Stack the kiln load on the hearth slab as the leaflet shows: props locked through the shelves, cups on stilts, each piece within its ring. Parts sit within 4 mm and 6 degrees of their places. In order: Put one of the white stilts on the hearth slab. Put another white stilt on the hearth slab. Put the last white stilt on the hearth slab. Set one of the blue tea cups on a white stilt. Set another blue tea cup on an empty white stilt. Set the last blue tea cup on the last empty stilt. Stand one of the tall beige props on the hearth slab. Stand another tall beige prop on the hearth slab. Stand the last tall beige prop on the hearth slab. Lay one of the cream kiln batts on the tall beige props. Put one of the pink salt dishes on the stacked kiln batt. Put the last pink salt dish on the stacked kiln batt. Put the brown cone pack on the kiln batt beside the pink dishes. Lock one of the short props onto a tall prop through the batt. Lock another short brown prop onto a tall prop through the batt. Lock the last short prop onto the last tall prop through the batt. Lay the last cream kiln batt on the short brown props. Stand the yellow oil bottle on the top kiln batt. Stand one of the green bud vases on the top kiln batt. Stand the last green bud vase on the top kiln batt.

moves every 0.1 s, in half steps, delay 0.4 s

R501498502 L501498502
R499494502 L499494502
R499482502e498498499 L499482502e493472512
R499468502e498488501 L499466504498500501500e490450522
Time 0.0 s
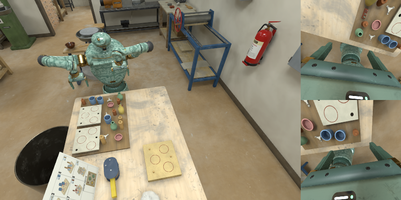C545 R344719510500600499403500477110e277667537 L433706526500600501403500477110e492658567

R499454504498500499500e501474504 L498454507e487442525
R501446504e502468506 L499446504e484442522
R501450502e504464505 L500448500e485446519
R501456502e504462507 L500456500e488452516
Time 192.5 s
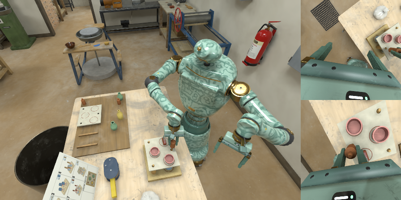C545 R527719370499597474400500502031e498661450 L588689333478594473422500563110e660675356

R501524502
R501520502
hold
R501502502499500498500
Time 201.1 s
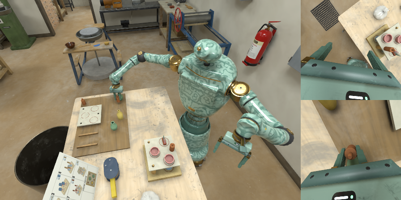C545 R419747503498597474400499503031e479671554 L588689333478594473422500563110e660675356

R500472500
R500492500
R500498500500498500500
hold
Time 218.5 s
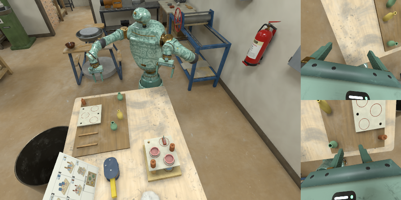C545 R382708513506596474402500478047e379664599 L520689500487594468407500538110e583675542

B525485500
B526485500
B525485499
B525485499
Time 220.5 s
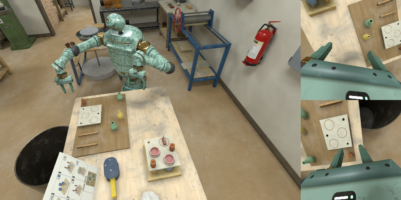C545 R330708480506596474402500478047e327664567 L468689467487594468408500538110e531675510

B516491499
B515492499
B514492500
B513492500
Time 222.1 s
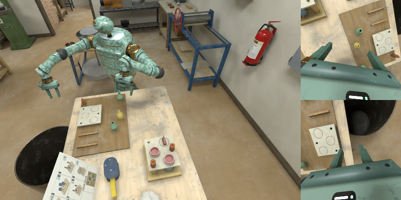C545 R310708468506596474402500479047e307664554 L448689455487594468408500538110e511675497

hold
R489492526500508500500 L474512512498500501500
R479484554498516501518 L447524524494502502494
R467480579498522501500 L425532535492504502500
R463478593498526501537 L414540540493504504489e451534477
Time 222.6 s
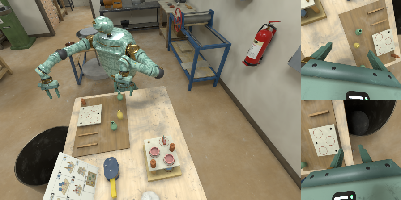C545 R310708468506596474402500479047e307664554 L448689454487594468408500538110e510675497

R462476597498528499500 L410544542493504504500e440540474
R462474597499530498519 L410544542493504504489e434540476
R461476599500530500500 L408542542491504505500e429538480
R462474597500528500505 L408542542491504505489e426538483
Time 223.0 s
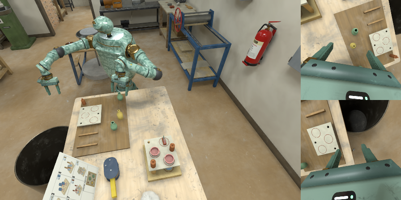C545 R306705478502596472401499489065e297663564 L438694459485593465408500540104e506678494

R463474599500528500500 L409542544493504506500e421540488
R460476598500528500500 L410542542493504506490e419542495
R460476598498530499500 L410542542491504505500e415544501
R462476597498530499500 L410544542491504505494e412544507
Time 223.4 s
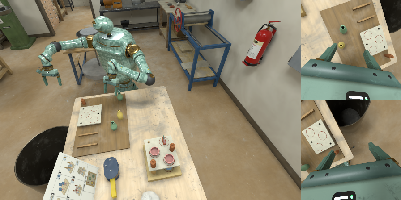C545 R297700499495595470401499511105e284659585 L418704467482590460409500542082e491687489

R460474598500528500500 L408544542491504505500e413546518
R463474593500526500500 L410542540491504505500e414546526
R471480576500522500500 L410542542491504505500e417544531
R481488554500516500500 L410544542493504504500
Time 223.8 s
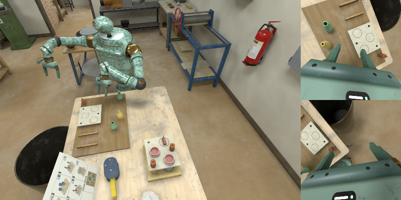C545 R288694522488594469406500535110e279657611 L395715478477586455411499545055e468698488

R490494528500510500500 L408544540493504504500
L408544540492504507500
R499498502 L410542540492504507500
L410544540491504505500
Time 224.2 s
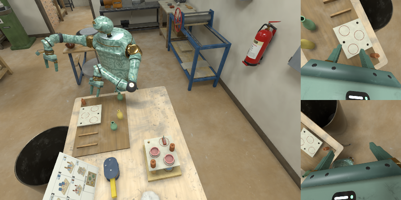C545 R282689539483594470413500550110e279657623 L377723486474583451412500547056e454705492

L410544542491504505500e431498535
L414542540491504505500e435490534
L432534531495504504500
L450524521497504503500
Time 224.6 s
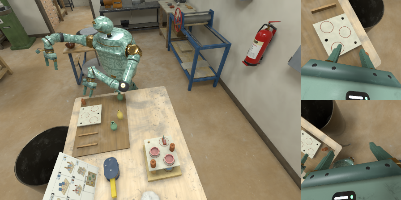C545 R280689542482594471416500553110e280658627 L357733494470579447413499549056e437711500

L476512509
hold
L501500498
hold
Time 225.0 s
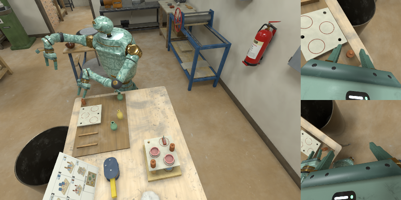C545 R280689542482594471416500553110e280658627 L338742503467575443414500551056e423710509

L503504497
L510526491
L514550485498500501500
L511562488e518512497
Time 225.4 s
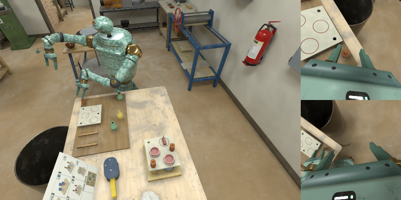C545 R280689542482594471415500553110e280658627 L335743504465575443415500552056e421709510

L505562496e509510502
L502546499e504508505
L500532500
L500516500
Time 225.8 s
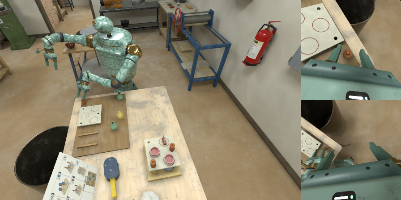C545 R280689542482594471415500553110e280658627 L336749502465574442415500552056e423711510

hold
hold
L502498501500500500460
L502498501500500500460
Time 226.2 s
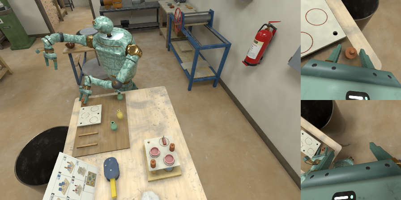C545 R280689542482594471415500553110e280658627 L337760502465574442415500552056e424713511

L500500500500500500460
L500500500500500500490
L500500500501500502490
L500500500501500502490
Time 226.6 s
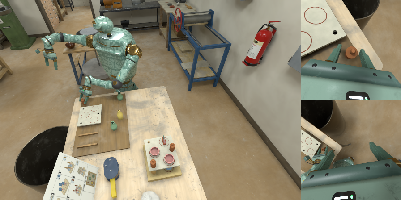C545 R280689542482594471415500553110e280658627 L337760502465574442415500552032e424713511

hold
hold
hold
hold
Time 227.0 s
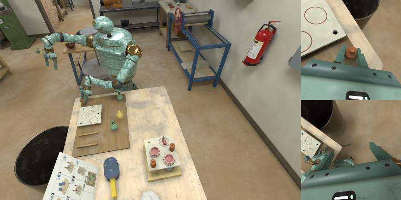C545 R280689542482594471415500553110e280658627 L337760502465574442415500552031e424713511

L504472499
L510444493
L536440473500496500500e528488469
L562450450499494498500e552490457
L579464437500492500500e570494454
L586476430500490500500e577494458
L586480430499490498500e580492461
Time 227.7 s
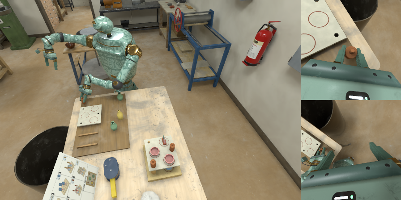C545 R280689542482594471415500553110e280658627 L339753501465574443415499552031e428712507

L586480432499492498500e581488465
L586482430500490500500e583484469
L586480430500490500500e582478473
L586480432498492501500e584476479
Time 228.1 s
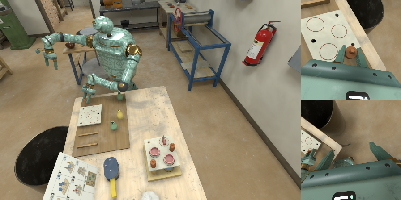C545 R280689542482594471415500553110e280658627 L354747489468574441412499547031e440711500

L586480432498492501500e583474484
L584482433500490500500e580470488
L584480433500490500500e577468492
L584480433499492498500
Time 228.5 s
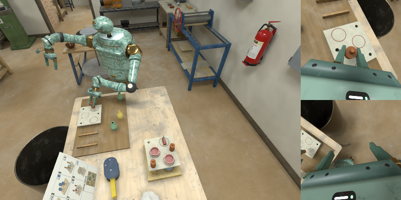C545 R280689542482594471415500553110e280658627 L372743474472574439409500542031e458707493

L584482433500492500500
L584482433500490500500
L587480434500490500500
L585480435500492500500
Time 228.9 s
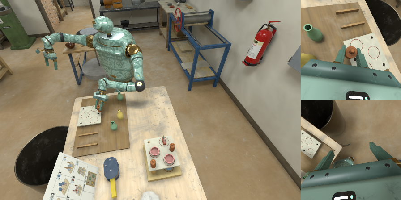C545 R280689542482594471415500553110e280658627 L393738458476574437406500535031e480699490

L584482433500492500500e556462512
L584480433498492501500
L583480435498492501500
L585482435500490500500
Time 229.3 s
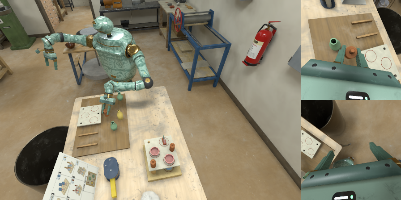C545 R280689542482594471415500553110e280658627 L412735443481574436404500529031e495693492

L584480433500490500500
L585480435500492500500
L585480435500492500500
L585480435498492501500
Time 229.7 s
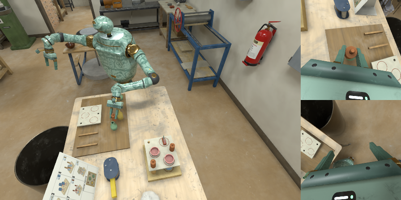C545 R280689542482594471415500553110e280658627 L430731428485574435403500523031e505686495

L583480435498492501500
L585478435498490499500
L584478433499490498500
L582480434500492500500e491486490
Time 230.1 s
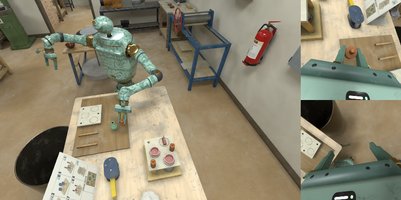C545 R280689542482594471415500553110e280658627 L449727413489574434401500516031e509682498

L583480435498492501500
L585480435498492501500
L580482438499492498500
L564484449499492498500
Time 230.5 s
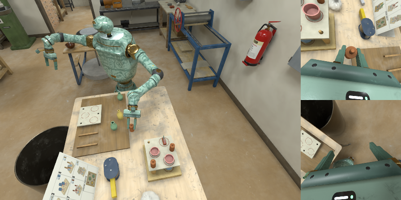C545 R280689542482594471415500553110e280658627 L466723401493574433401500511031e509681497

L543488464
L522492483498496501500
hold
L498500501499500498500
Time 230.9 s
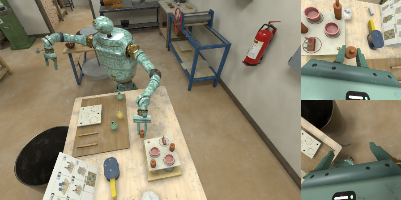C545 R280689542482594471415500553110e280658627 L484720386496574433400500505031e504679493

L498500501
hold
L501500502
L510514505
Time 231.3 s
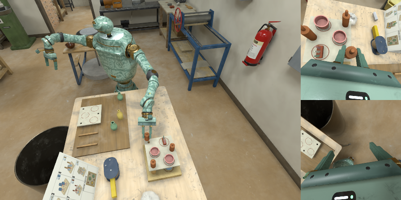C545 R280689542482594471415500553110e280658627 L490718382498574433400500502031e499678490

L519530507499500498500
L516538504
L507540502
L501534502
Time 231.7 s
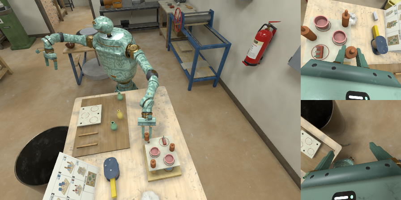C545 R280689542482594471415500553110e280658627 L490719382499574433400500502031e500679491

L501524502
hold
L501502502
hold
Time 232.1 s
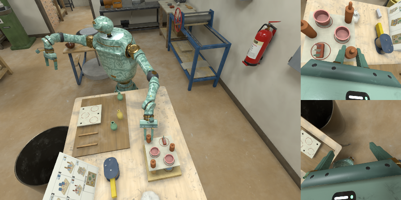C545 R280689542482594471415500553110e280658627 L493726382499574433400501503031e500681491

hold
L500500500500500500516
hold
hold
hold
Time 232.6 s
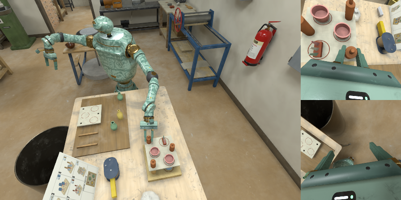C545 R280689542482594471415500553110e280658627 L493729382499574432400501503031e499683491

hold
hold
L501478502
L501456502
